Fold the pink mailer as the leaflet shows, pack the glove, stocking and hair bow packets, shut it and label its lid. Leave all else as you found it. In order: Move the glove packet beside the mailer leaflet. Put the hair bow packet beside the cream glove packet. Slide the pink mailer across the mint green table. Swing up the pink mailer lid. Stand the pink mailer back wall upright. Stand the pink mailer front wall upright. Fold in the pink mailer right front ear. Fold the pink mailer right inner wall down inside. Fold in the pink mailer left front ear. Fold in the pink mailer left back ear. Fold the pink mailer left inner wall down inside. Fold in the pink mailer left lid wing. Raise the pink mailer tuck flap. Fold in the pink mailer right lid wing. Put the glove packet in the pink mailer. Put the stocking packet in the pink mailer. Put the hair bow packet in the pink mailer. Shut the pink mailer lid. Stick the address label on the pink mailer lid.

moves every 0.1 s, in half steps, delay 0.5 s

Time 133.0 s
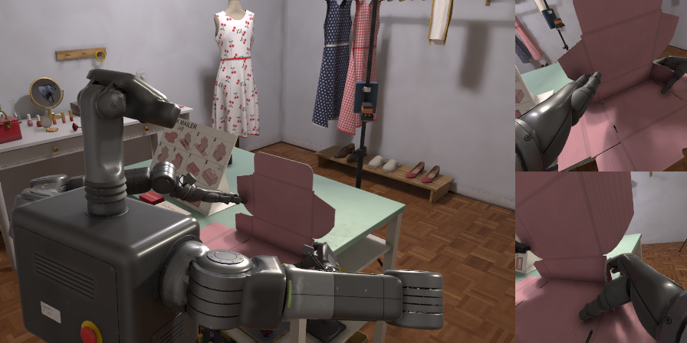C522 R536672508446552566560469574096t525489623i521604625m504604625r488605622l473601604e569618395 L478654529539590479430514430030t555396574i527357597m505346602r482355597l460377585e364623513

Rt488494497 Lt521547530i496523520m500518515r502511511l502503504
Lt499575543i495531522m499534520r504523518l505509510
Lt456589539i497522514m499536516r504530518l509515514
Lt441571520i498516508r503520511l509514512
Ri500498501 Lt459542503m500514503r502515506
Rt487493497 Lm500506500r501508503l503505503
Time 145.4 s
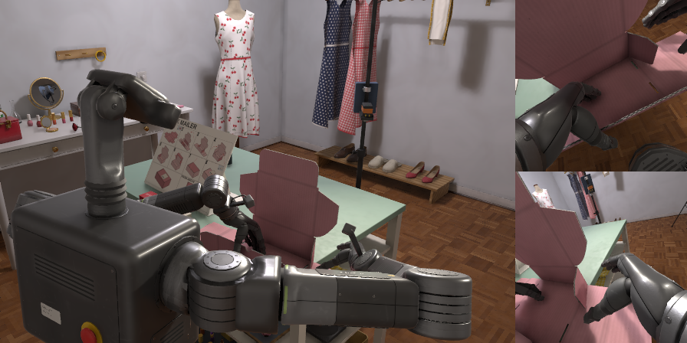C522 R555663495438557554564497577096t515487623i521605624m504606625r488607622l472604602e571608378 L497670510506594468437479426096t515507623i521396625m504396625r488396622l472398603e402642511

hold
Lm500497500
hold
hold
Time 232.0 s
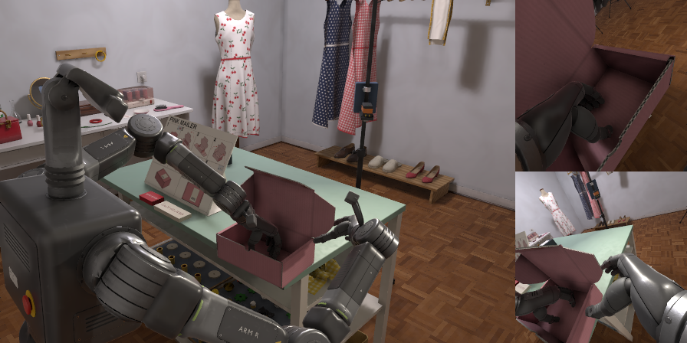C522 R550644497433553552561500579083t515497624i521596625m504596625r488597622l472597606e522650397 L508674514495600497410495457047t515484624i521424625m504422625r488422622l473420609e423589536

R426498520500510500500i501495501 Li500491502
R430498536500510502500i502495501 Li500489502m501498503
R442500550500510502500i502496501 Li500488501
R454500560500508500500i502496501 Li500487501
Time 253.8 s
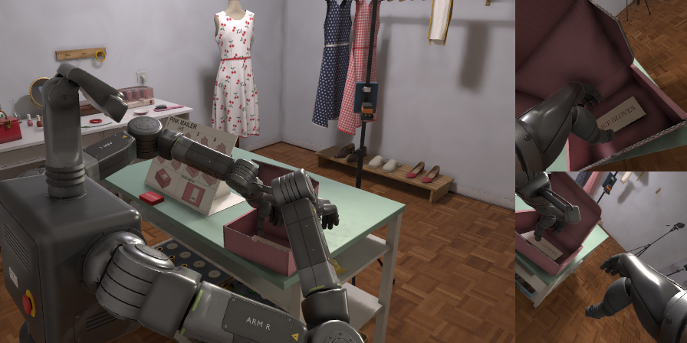C522 R535630470509598515551482584083t515497624i521596625m504596625r488597622l472597606e531633379 L512655527500600500437500422064t515493624i521414626m504414625r488413622l472412609e424590536

L410486482506504496500
L414480502504504496500
L416476522502506498500
L416472538502508498500e392494524
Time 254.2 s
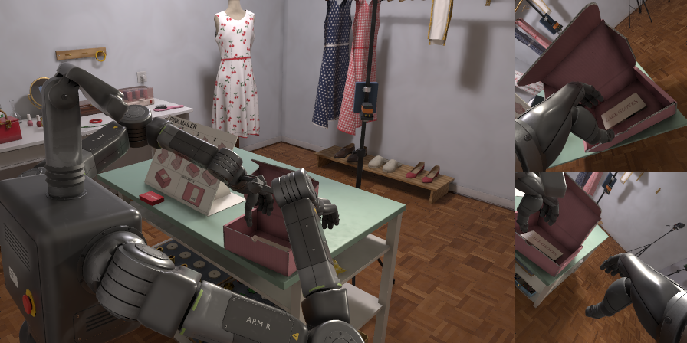C522 R535630470509598515551482584083t515497624i521596625m504596625r488597622l472597606e531633379 L502645521504600505436507423064t515493624i521414626m504414625r488413622l472412609e417583538

L418470546504508498500e386496518
L418468548504506498500e382500509
L420468546502506498500
L420470544502506498500
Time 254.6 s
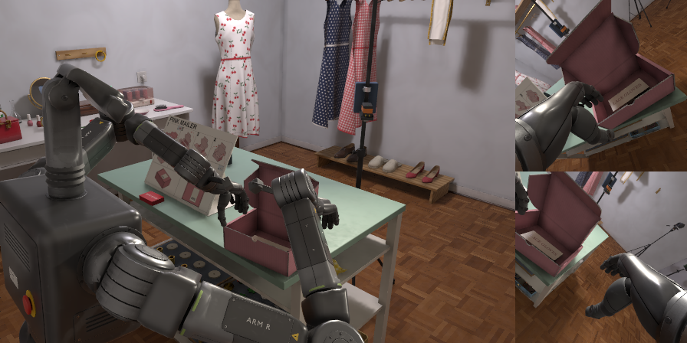C522 R535630470509598515551482584083t515497624i521596625m504596625r488597622l472597606e531633380 L484642519508599509434512426064t515493624i521414626m504414625r488413622l472412609e405580543

L426470552504506498500
L436472552504506498500
R500498498 L454480530
L474490502
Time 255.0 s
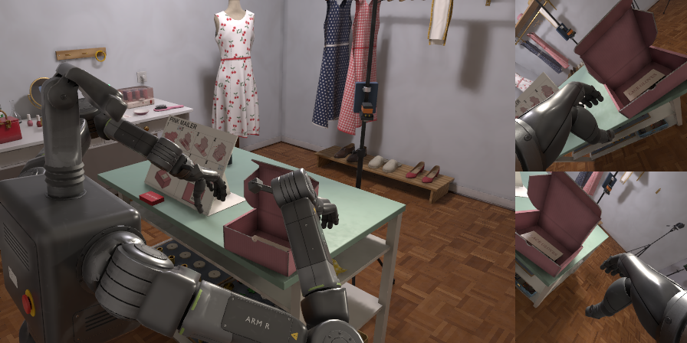C522 R535630470509598515551482584083t515497624i521596625m504596625r488597622l472597606e531633379 L468636528510599511431515429064t515493624i521414626m504414625r488413622l472412609e382579547

L490498490
hold
hold
hold
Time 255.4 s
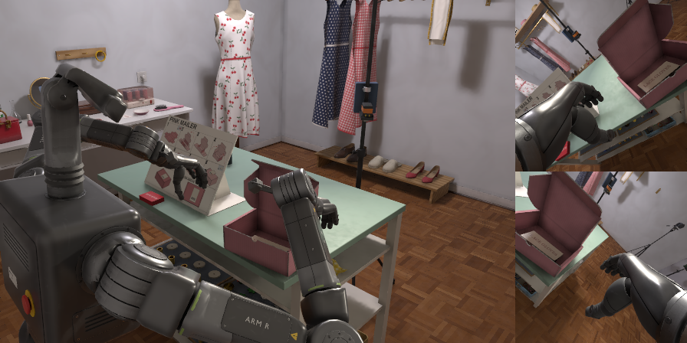C522 R535630470509598515551482584083t515497624i521596625m504596625r488597622l472597606e531633380 L454631538513598512428517433064t515493624i521414626m504414625r488413622l472412609e358585545

hold
hold
hold
L500496496
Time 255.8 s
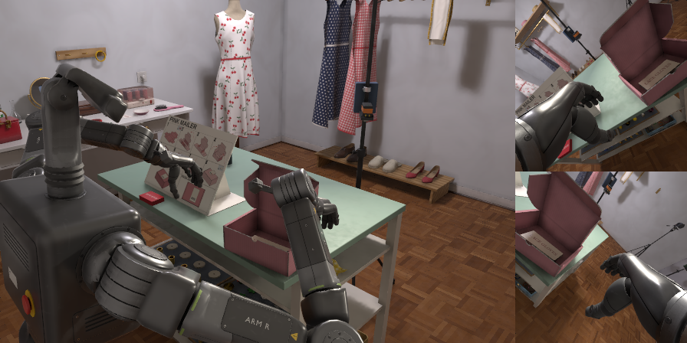C522 R535630470509598515551482584083t515497624i521596625m504596625r488597622l472597606e531633380 L452630538512598512428517433064t515493624i521414626m504414625r488413622l472412609e353586544

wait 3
L468502524500490498500t500505500i500494500m500494500r500494500l500495499
L438506552502480498500t500510500i500490500m500489500r500490500l500491497
L418508566502474498500i500491500l500492497
L418508566502474500500
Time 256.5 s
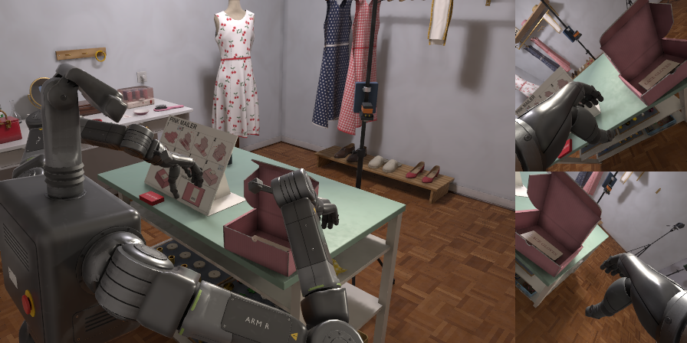C522 R535630470509598515551482584083t515497624i521596625m504596625r488597622l472597606e531633380 L452630537512598512428517433064t515493624i521414626m504414625r488413622l472412609e354586544

L420508566502472500500m500499500
L422506566502472498500r500499500
L422506564502474498500
L426506560502476500500
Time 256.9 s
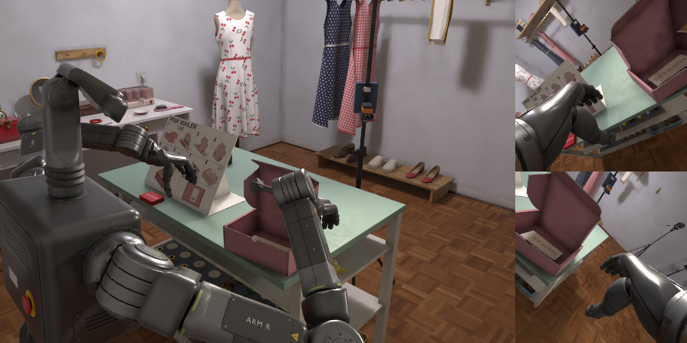C522 R535630470509598515551482584083t515497624i521596625m504596625r488597622l472597606e531633380 L444631544512598514435518427078t515499624i521406626m504406625r488406622l472405607e347590542

L452504538502484500500
L482500514
hold
hold
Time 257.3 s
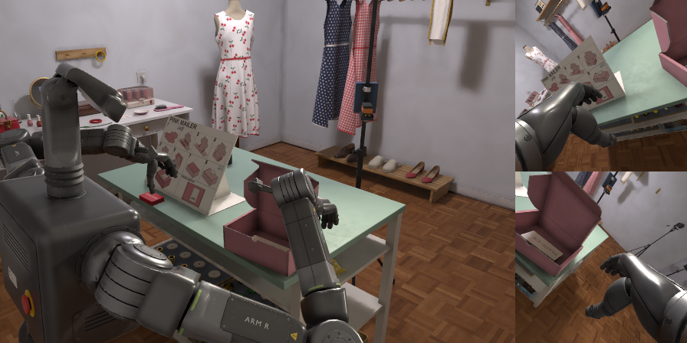C522 R535630470509598515551482584083t515497624i521596625m504596625r488597622l472597606e531633379 L428633558511598517450520416084t515503624i521404626m504404625r488403622l472403606e333598535

hold
hold
hold
B499503499
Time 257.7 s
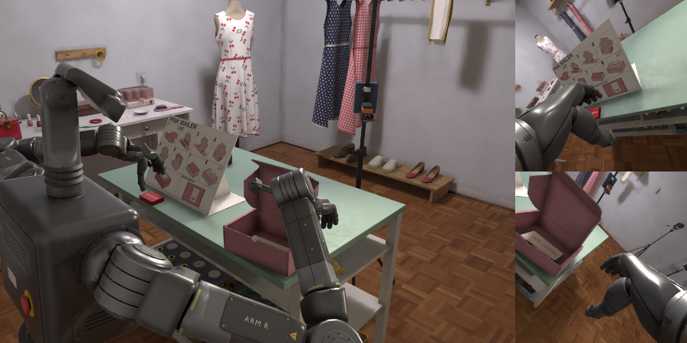C522 R535630470509598515551482584083t515497624i521596625m504596625r488597622l472597606e531633379 L419634565509598518458521412084t515503624i521404626m504404625r488403622l472403606e326603530

B498509497
B496516495
B495523492
B493529490
B492534488
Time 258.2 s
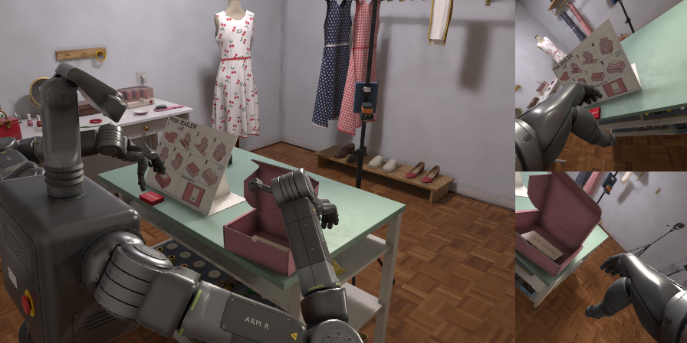C522 R535630470509598515551482584083t515497624i521596625m504596625r488597622l472597606e531633380 L420634565509598519458521412084t515503624i521404626m504404625r488403622l472403606e326603530

B491539487
B490545485
B488550483
B487554482
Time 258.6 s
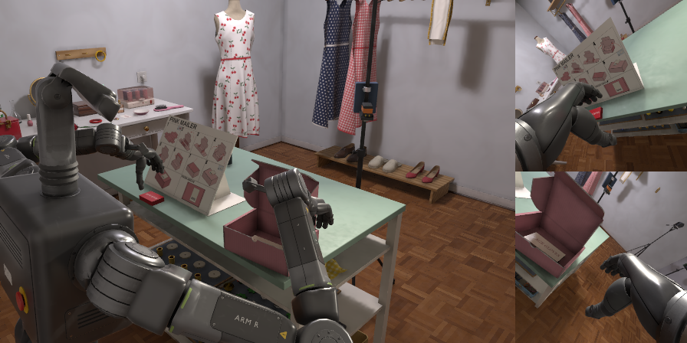C522 R531630471509598515552482584083t515497624i521596625m504596625r488597622l472597606e525633381 L417634568509598519456521412084t515503624i521404626m504404625r488403622l472403606e322603535

B487558481
B486561479
B486563478
B485566478
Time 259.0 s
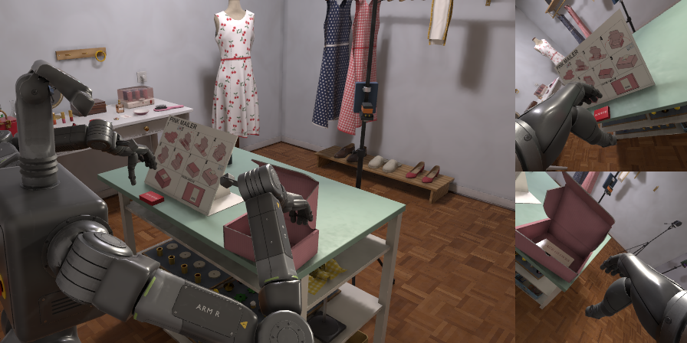C522 R518630476510598515555482581083t515497624i521596625m504596625r488597622l472597606e509633387 L408634577510598518453521414084t515503624i521404626m504404625r488403622l472403606e313603548

B485566478
B485567477
B485566477
B485567477
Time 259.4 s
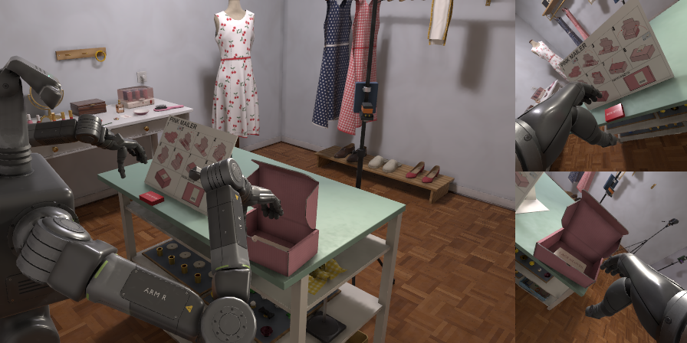C522 R500630485511598514560482578083t515497624i521596625m504596625r488597622l472597606e486633395 L396634592511598517448521417084t515503624i521404626m504404625r488403622l472403606e299603568

B486565478
B486563479
B486560480
B487557481
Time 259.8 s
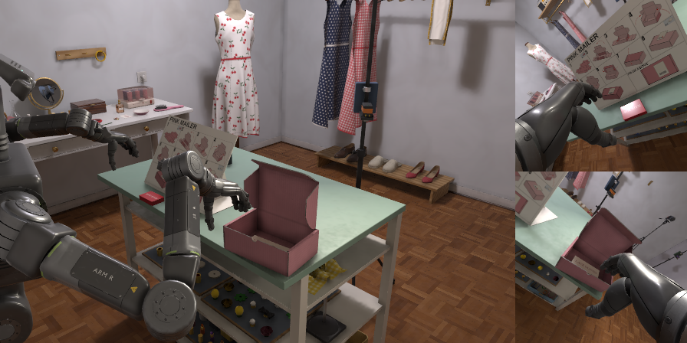C522 R480630496512598513565482574083t515497624i521596625m504596625r488597622l472597606e460633408 L383634610512598517443521421084t515503624i521404626m504404625r488403622l472403606e285603593

B488554482
B488550483
B489544485
B491540486
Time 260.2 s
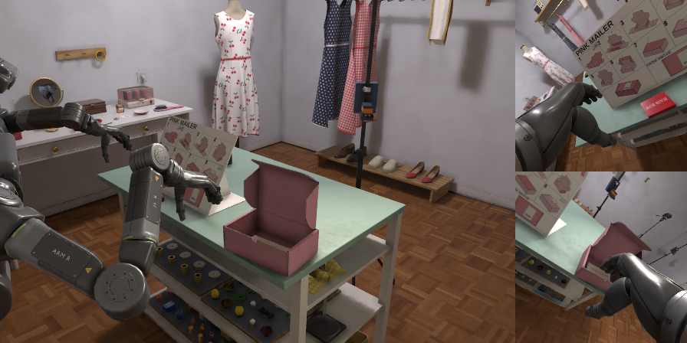C522 R460630508513598512570482569083t515497624i521596625m504596625r488597622l472597606e435633421 L372634629513598516437521425084t515503624i521404626m504404625r488403622l472403606e273603618

B493534488
B493528490
B494522493
B496516495
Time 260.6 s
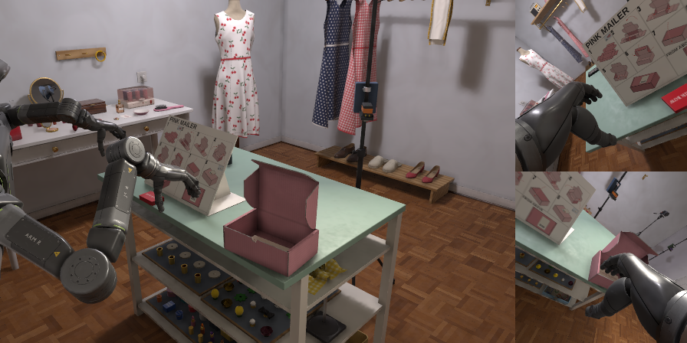C522 R445630519514598512574482565083t515497624i521596625m504596625r488597622l472597606e415633434 L364634645514598515433521429084t515503624i521404626m504404625r488403622l472403606e265603640

B498509497
B499504498
B500506495
B500514489
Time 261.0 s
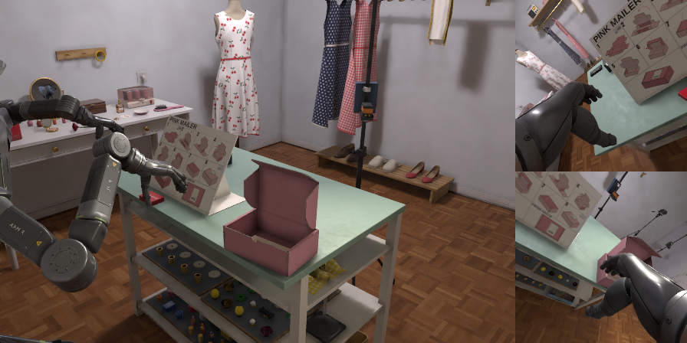C522 R436630527514598511576482562083t515497624i521596625m504596625r488597622l472597606e402633442 L359634655515598514430521431084t515503624i521404626m504404625r488403622l472403606e260603654

B499524482
B499534476
B499541470
B499548464
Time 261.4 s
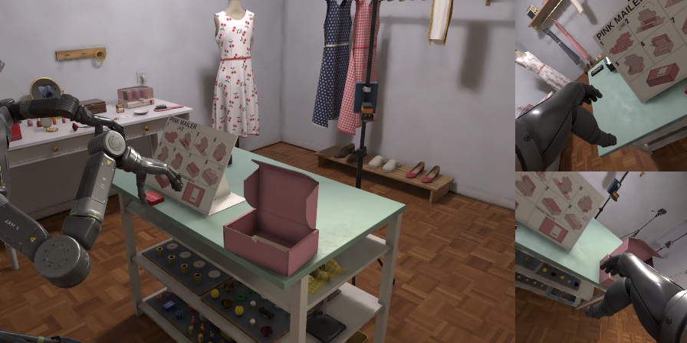C522 R433630529514598511577482561083t515497624i521596625m504596625r488597622l472597606e398633445 L358634658515598514430521432084t515503624i521404626m504404625r488403622l472403606e258603658

B499554460
B500557457
B500561455
B500562454
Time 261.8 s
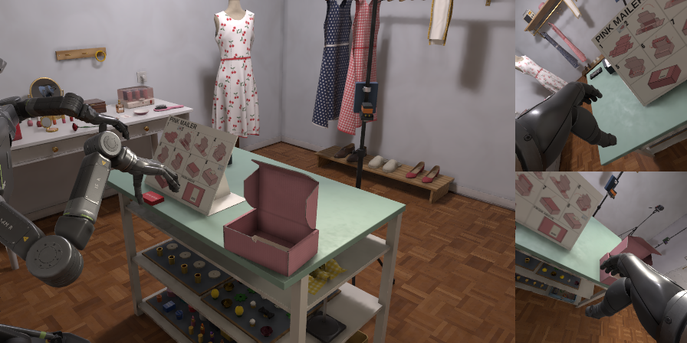C522 R430630530514598511580482557083t515497624i521596625m504596625r488597622l472597606e390633450 L361634663516598514426521436084t515503624i521404626m504404625r488403622l472403606e261603669

B500563453
B500561454
B500558456
B500555459
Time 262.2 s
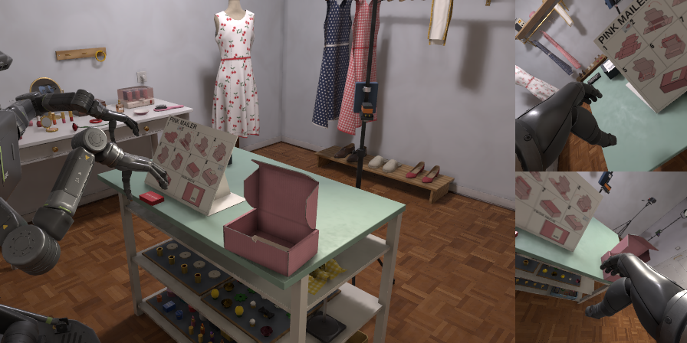C522 R420630536516598509586482548083t515497624i521596625m504596625r488597622l472597606e372633460 L368634676517598512419521445084t515503624i521404626m504404625r488403622l472403606e270603694

B499550463
B499544467
B499537472
B499528479
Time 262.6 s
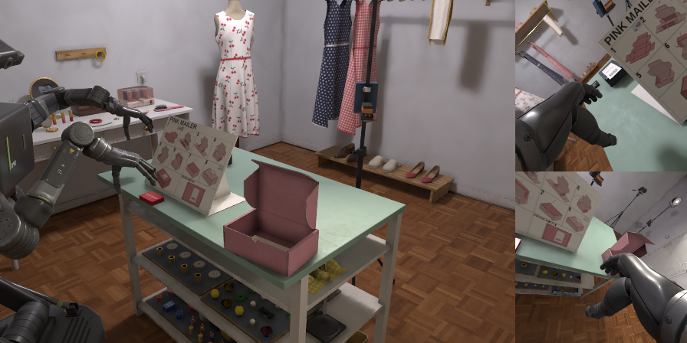C522 R411630545517598506592482535083t515497624i521596625m504596625r488597622l472597606e352633476 L379634691519598509412521457084t515503624i521404626m504404625r488403622l472403606e284603722

B499519486
B500510493
hold
hold
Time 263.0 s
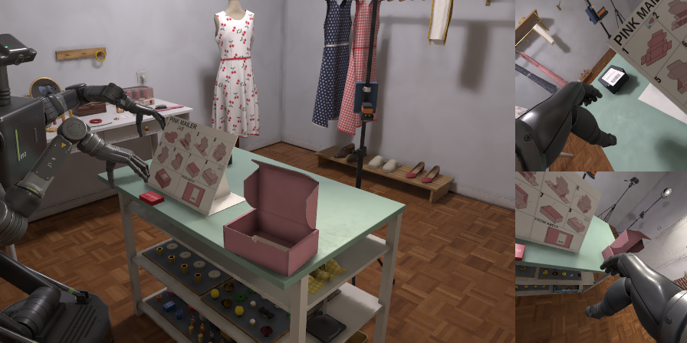C522 R404630553517598504595482524083t515497624i521596625m504596625r488597622l472597606e338633491 L390634702520598507408521467084t515503624i521404626m504404625r488403622l472403606e299603743

hold
hold
hold
hold
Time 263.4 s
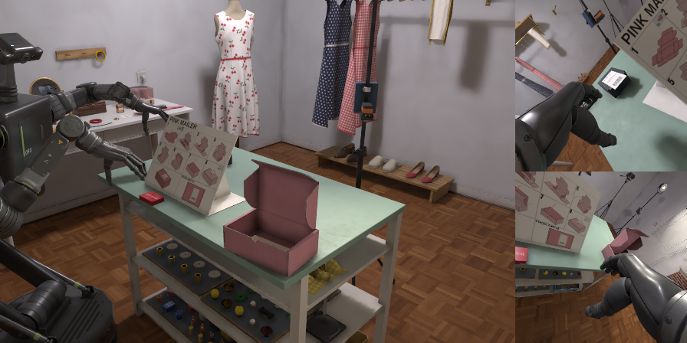C522 R402630557518598503596482519083t515497624i521596625m504596625r488597622l472597606e332633498 L394634706520598506406521472084t515503624i521404626m504404625r488403622l472403606e306603751

hold
hold
hold
hold
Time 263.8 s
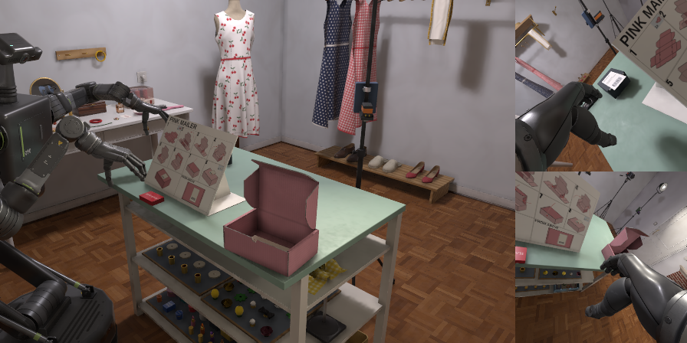C522 R402630556517598503596482519083t515497624i521596625m504596625r488597622l472597606e332633498 L394634705520598506406521472084t515503624i521404626m504404625r488403622l472403606e306603751

L500496496
hold
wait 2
R502510528498490502500t500503500i500497500m500497500r500498500l500498501 L524506532498494502500
R506520560498480504500t500507501i500496501m500499500r500496500 L550516568498488506500
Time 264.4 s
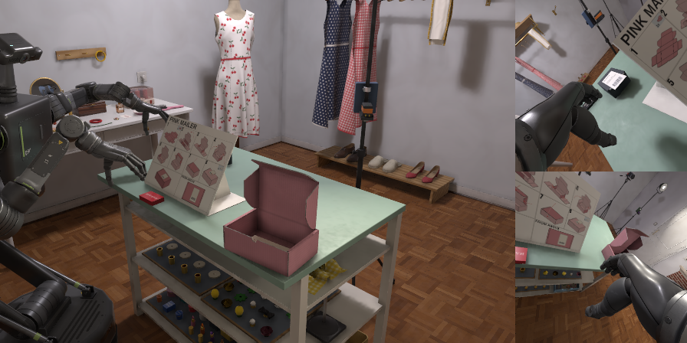C522 R402630556517598503596482519083t515497624i521596625m504596625r488597622l472597606e332633498 L394634705520598506406521472084t515503624i521404626m504404625r488403622l472403606e305603751

R510524580496476506500t500522501i500488501m500495500l500498501 L566522588496486508500
R512524580496476508500t500501500i500499500m500499500 L566520588496486508500
R510524578496476506500t500494499 L564518586496484506500
R508524576498476506500 L562518584498484506500
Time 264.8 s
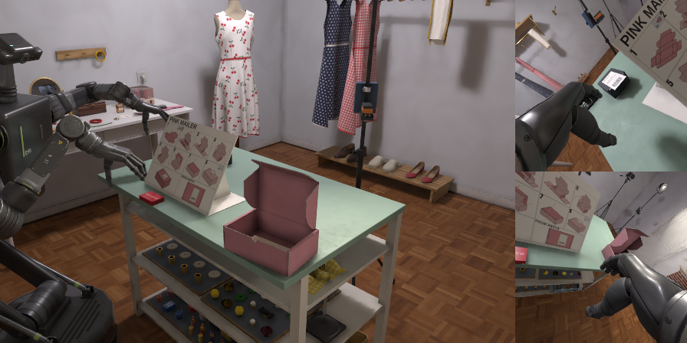C522 R402630557517598503596482520083t515498624i521596625m504596625r488597622l472597606e332633498 L395634705520598506406521472084t515503624i521404626m504404625r488403622l472403606e306603751

R508524576498474506500 L564518584498484506500
R508524578498474506500 L564518584498486506500
R508524578498476506500 L564518584496486506500e552482486
R508524576498476506500 L564516584496484506500e560480480
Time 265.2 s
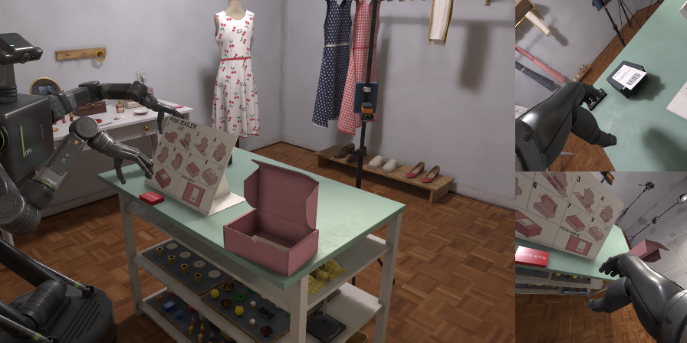C522 R404636572512599503592488536068t515508625i521589626m504592625r488593622l472595607e340635506 L408638723513599504409514462084t515503624i521404626m504404625r488403622l472403606e309602751

R508524576498476506500 L562516584498484506500e568482474
R506524576496476506500 L562518584498484506500
R506520572496478504500 L560516578498486506500
R506518566498478504500 L556514574498488506500
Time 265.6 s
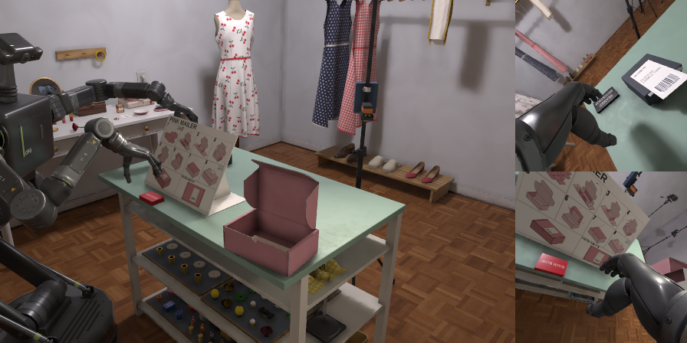C522 R406641589507600503585493552077t515501624i521592625m504593625r488593622l472595607e348637516 L421643740508600503413508452084t515503624i521404626m504404625r488403622l472403606e317599749

R504514548500484502500 L538508552500490504500
L518502524
R498500502500498500500
R496496496
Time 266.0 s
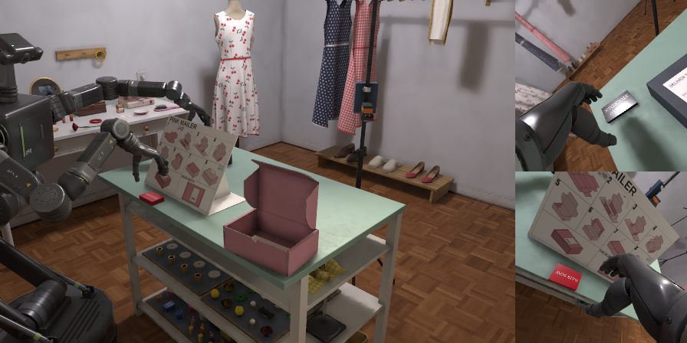C522 R407646605502600500575498566077t515501624i521592625m504593625r488593622l472595607e354637527 L434647758502600500418502443084t515503624i521404626m504404625r488403622l472403606e331596744

hold
hold
hold
hold
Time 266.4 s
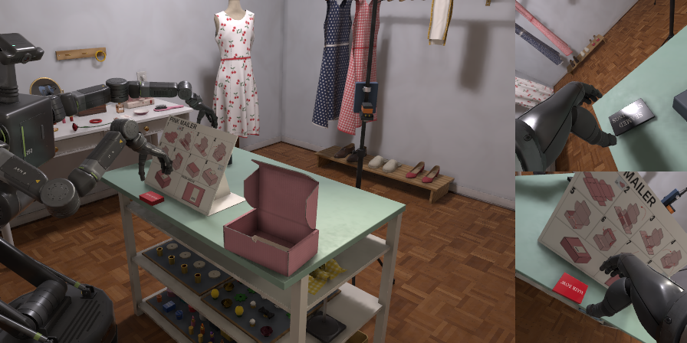C522 R409649613500600500569500573077t515501624i521592625m504593625r488593622l472595607e357637535 L441650767499600500421499438084t515503624i521404626m504404625r488403622l472403606e344596736

hold
R498498494 L496494496
hold
hold
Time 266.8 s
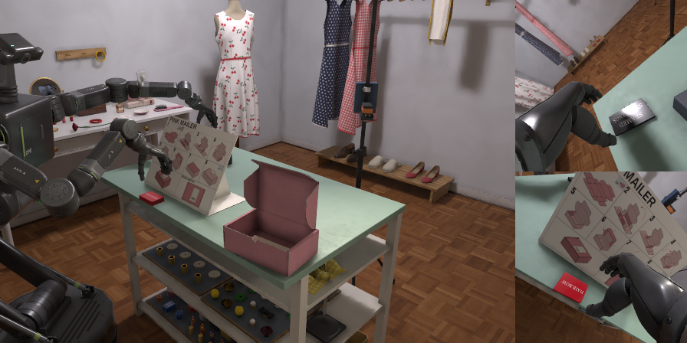C522 R408649613500600500568500573077t515501624i521592625m504593625r488593622l472595607e357637535 L441649767500600500421500438084t515503624i521404626m504404625r488403622l472403606e344596736

L496496498
hold
hold
R488528508 L504526488
R478556518 L510556478
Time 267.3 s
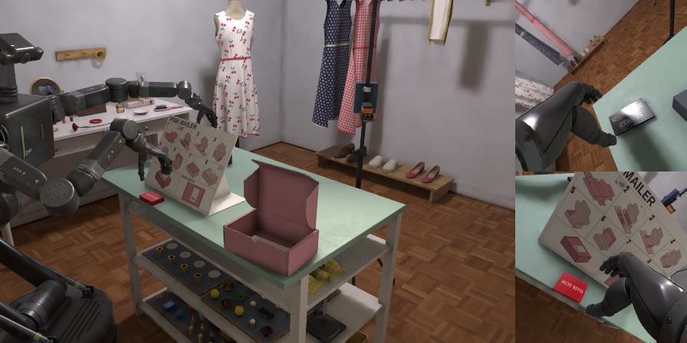C522 R408649612500600500568500573077t515501624i521592625m504593625r488593622l472595607e357637535 L441649767500600500421500438084t515503624i521404626m504404625r488403622l472403606e344596736

R474572522 L514572474500502500500
R476566520 L512566476e520522486
R480562514 L508560480e518520486
R488554508 L504550488e514518486
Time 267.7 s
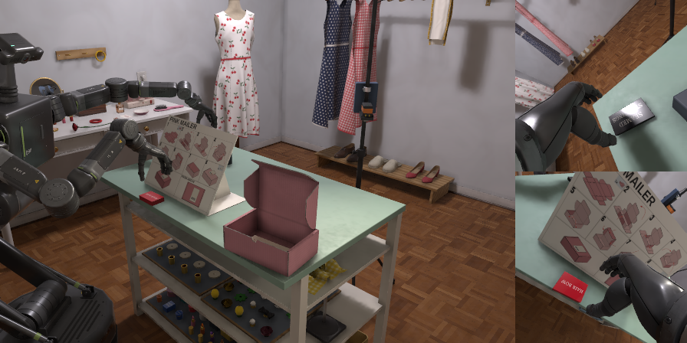C522 R408649612500600500569500573077t515501624i521592625m504593625r488593622l472595607e357637535 L441650767500600500421500438084t515503624i521404626m504404625r488403622l472403606e343596736

R494550502 L500546494
R498544500 L498540498
R498528498 L498526498
hold
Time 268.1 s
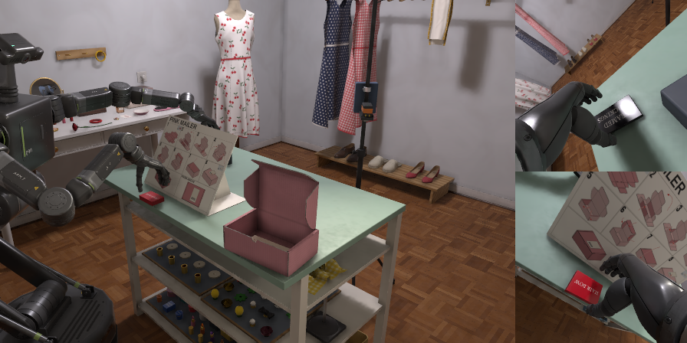C522 R404664617500600500568501573077t515501624i521592625m504593625r488593622l472595607e353645535 L443664762499600500421500439084t515503624i521404626m504404625r488403622l472403606e347601734

hold
hold
hold
Rt500506500i500495500m500495500r500495500l500495502 Lt500494500i500505500m500505500r500505500l500505502
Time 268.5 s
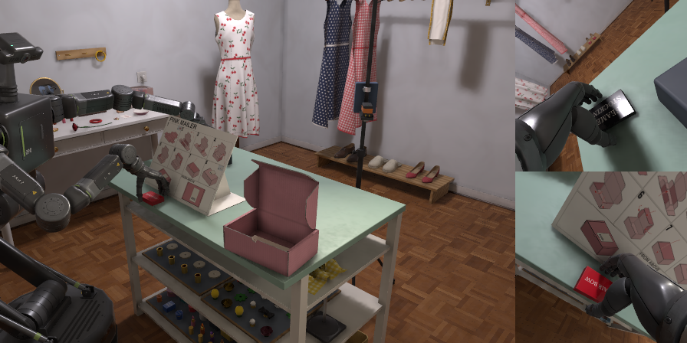C522 R403674618500600500568501573077t515501624i521592625m504593625r488593622l472595607e349649536 L444674761500600500421500439084t515503624i521404626m504404625r488403622l472403606e349605732

Rt500512500i500489500m500489500r500489500l500490502 Lt500488500i500510500m500511500r500511500l500510503
Rt500513500i500488500m500488500r500488500l500489501 Lt500488500i500511500m500512500r500511500l500510503
Rt500512500i500488500m500488500r500488500l500488500 Lt500488500i500510500m500512500r500511500l500509501
Rt500510500i500488500m500488500r500488500l500489500 Lt500489500i500511500m500512500r500512500l500511500
Rt500501500i500499500m500501500r500499500l500497500 Lt500490500i500511500m500511500r500512500l500510500
Rt500507499i500500499m500502499r500499500 Lt500499500i500499500m500500499r500500499l500502500
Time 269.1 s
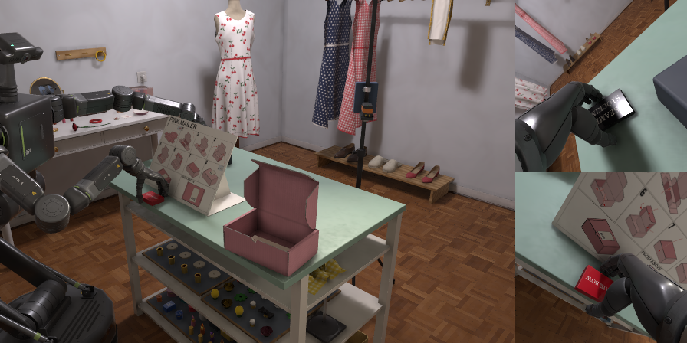C522 R403674618500600500569500573075t515502624i521591625m504592625r488592622l472593608e349650535 L444674761500600500421500439082t515501624i521405626m504405625r488404622l472404607e349605732

Rt500513498i500498499m500501499r500499499 Lt500492499i500500499m500499499r500501499
Rt500514498i500495499m500498499r500499499 Lt500486498i500502499m500500499
Rt499514498i500492499m500495499l500499500 Li500505499r500501500
Ri500491499m500494499l500497500 Lt499486498i500508499m500506499l500502500
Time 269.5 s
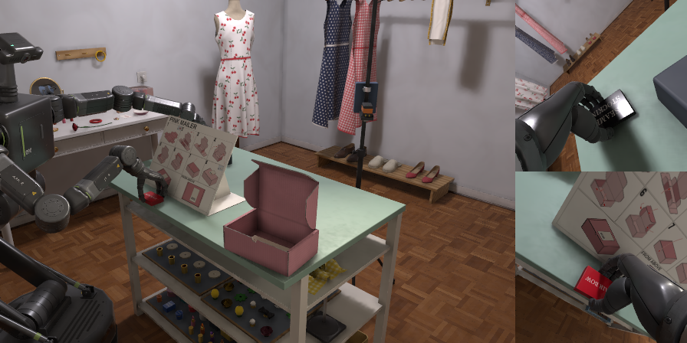C522 R403674618500600500569500573051t516512625i521578626m504578626r488578622l472577609e349650535 L444674761500600500421500439055t515488625i521418626m504419626r488419622l472419609e349605732

Rt499513499 Ll500503500
Rm500495500 Lt499487499
hold
hold
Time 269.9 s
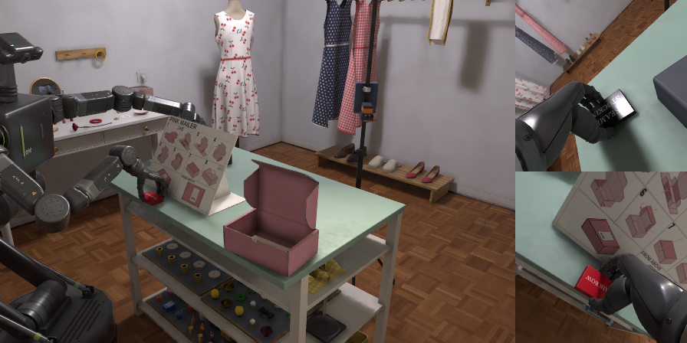C522 R403674618500600500568500573050t516514624i521580625m504580625r488579622l472578609e349650535 L444674761500600500421500439054t516488624i521419625m504419625r488420621l472421609e349605732

hold
R496468496 L494466496
R494440494 L492436492
R490424486 L484422484500502498500
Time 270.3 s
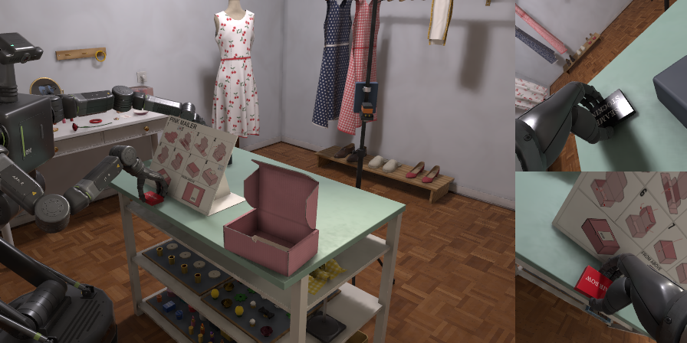C522 R403674618500600500568500573050t515514624i521579625m504579625r488579621l472575609e349650535 L444674761500600500421500439053t515487624i521419625m504420625r487420622l472423609e349605732

R488430478502504498500 L472434472500504498500
R486430462502514496500 L456444452502508496500
R484426448504524496500 L444452436502512496500
R482428436504528496500 L434458426502514494500
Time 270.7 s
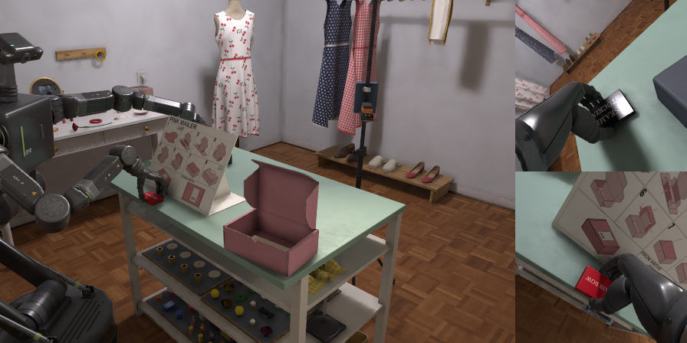C522 R403673618500600500568501573050t515514624i521579625m504579626r488579621l472575609e349650535 L444673761500600500421500439053t515487624i521419625m504420625r487420622l472424609e349605732

R480434432504528494500 L432460422502514494500
R482442426504528494500 L432464422504514496500
R484450422504530494500 L434464422504514496500
R488460416502530494500 L434466424502514496500
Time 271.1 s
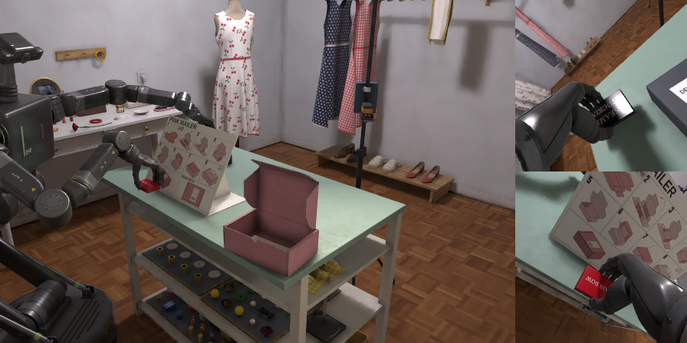C522 R401658613501600501571499570050t515514624i521579625m504579626r488579621l472575609e352644532 L439659756502600501419502441053t515487624i521419625m504420625r487420622l472424609e340599739

R490466412502530494500e474484444 L434466422502514494500
R490472410502530494500 L434464424502514494500
R490474408502530494500 L434464424502514496500
R490476406502532494500 L434464424502514496500
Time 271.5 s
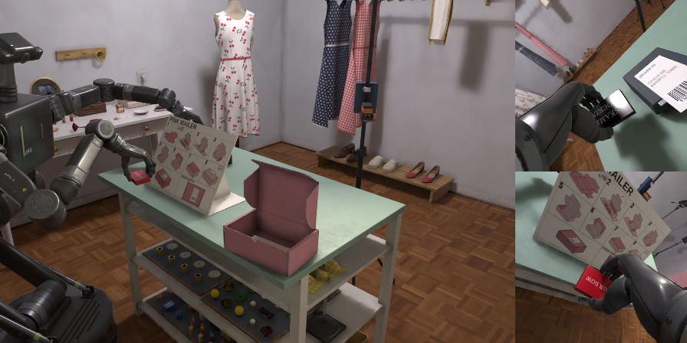C522 R398645600506600503584493554050t515514624i521579625m504579626r488579621l472575609e350641524 L426651741506600503414507449053t515487624i521419625m504420625r487420622l472424609e325598746

R492476406502532494500 L434466422502516496500
R492478408502532494500 L434466422502516496500
R492480414500528496500 L440468428502514496500
R494486442500518498500 L460478454
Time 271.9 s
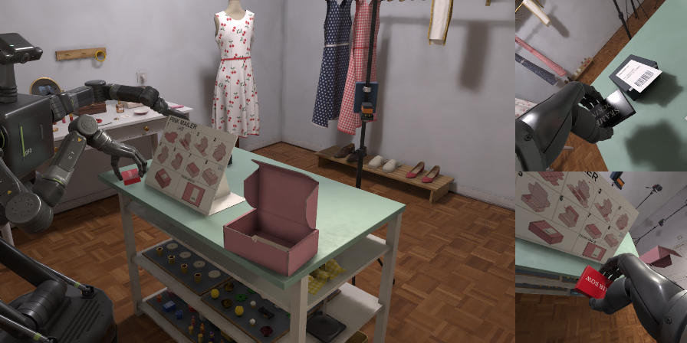C522 R396638583511599504593488535050t515514624i521579625m504579626r488579621l472575609e344638512 L413645726511599504410512458053t515487624i521419625m504420625r487420622l472424609e315600749

L484490482
R500498498
L502500500
hold
